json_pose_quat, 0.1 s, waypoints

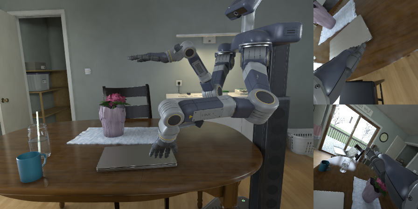R 574 144 1184, 58 7 -81, 81 -19 56, 28, tips 56 104 75, 26 140 101, 5 154 102, -17 145 97, -40 121 87. L 463 444 844, -4 17 -99, -24 96 17, 29, tips 55 -104 75, 26 -141 100, 5 -153 102, -17 -145 97, -40 -124 84. Camera 476 1102 1198, 4 -98 -18, -100 -4 -3
{"right": {"position": [0.574, 0.144, 1.184], "rotation": [0.170, 0.726, 0.615, 0.256], "gripper": 0.028, "thumb": [0.056, 0.104, 0.075], "index": [0.026, 0.140, 0.101], "middle": [0.005, 0.154, 0.102], "ring": [-0.017, 0.145, 0.097], "little": [-0.040, 0.121, 0.087]}, "left": {"position": [0.463, 0.444, 0.844], "rotation": [0.009, 0.120, -0.989, -0.086], "gripper": 0.029, "thumb": [0.055, -0.104, 0.075], "index": [0.026, -0.141, 0.100], "middle": [0.005, -0.153, 0.102], "ring": [-0.017, -0.145, 0.097], "little": [-0.040, -0.124, 0.084]}}

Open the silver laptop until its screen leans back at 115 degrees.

{"right": {"position": [0.511, 0.232, 1.094], "rotation": [0.174, 0.670, 0.672, 0.263], "thumb": [0.055, 0.104, 0.075], "index": [0.026, 0.143, 0.097], "middle": [0.005, 0.153, 0.102], "little": [-0.040, 0.124, 0.084]}, "left": {"gripper": 0.028, "index": [0.026, -0.143, 0.097], "middle": [0.004, -0.153, 0.102], "ring": [-0.017, -0.144, 0.098], "little": [-0.040, -0.123, 0.085]}}
